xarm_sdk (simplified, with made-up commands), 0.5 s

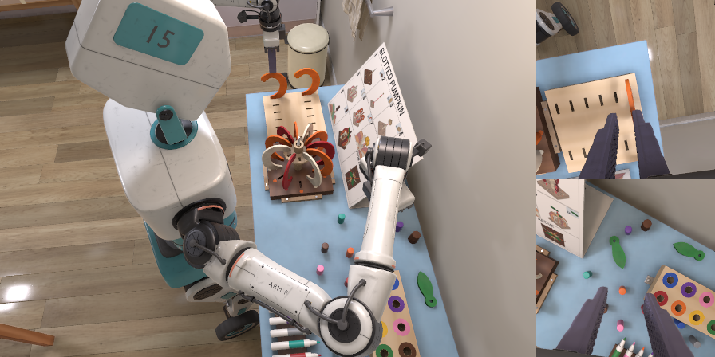R 443 -280 304, 14 0 -99, 0 -100 0, 47. L 453 364 194, -1 -1 -100, 37 93 -1, 19. Base. Camera 83 -537 1138, 16 47 -87, 91 -41 -6
right.set_servo_cartesian([442.8, -280.0, 303.6, -179.8, -7.9, -0.3])
right.set_gripper_position(309)
left.set_servo_cartesian([452.7, 364.1, 194.4, -179.5, -0.4, 158.2])
left.set_gripper_position(126)
base.move(0.0, 0.0, 0.0)

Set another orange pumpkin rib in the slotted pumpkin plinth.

right.set_servo_cartesian([442.8, -280.1, 303.5, -179.8, -7.9, -0.3])
left.set_servo_cartesian([454.4, 372.8, 192.4, -179.8, 0.0, 161.2])
